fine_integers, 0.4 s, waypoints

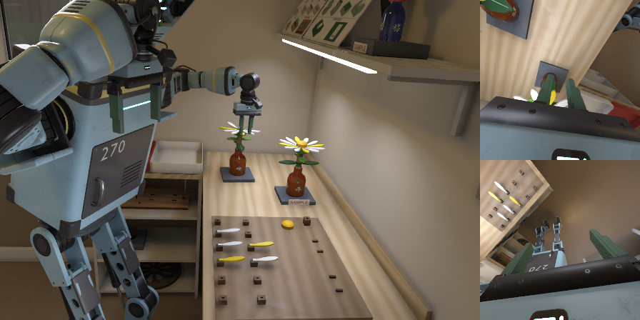R 302 -206 519, 0 0 -100, 0 -100 0, 110. L 227 621 273, -1 0 -100, -79 -62 1, 26. Base. Camera 760 -807 733, -33 87 -36, 92 38 7
30236,-20586,51933,-31405,0,-34,11000,22670,62097,27294,28234,-13715,-162,2634,0,0,0

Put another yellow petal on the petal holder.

30241,-20548,51965,-31403,0,-35,11000,30368,50030,24085,30387,-7975,-179,3259,3,-7,1
